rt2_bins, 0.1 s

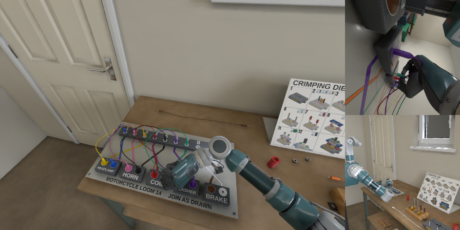R 355 113 908, 9 88 -46, -99 11 1, 0, tips 17 36 106, 19 55 108, 7 45 63, -10 43 56, -22 42 51. Base. Camera 133 17 1430, 70 18 -69, 24 -97 0

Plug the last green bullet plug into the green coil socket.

0 128 127 128 128 128 128 255 129 132 123 129 125 123 128 128 128 128 128 128 128 128 128 128 128 128
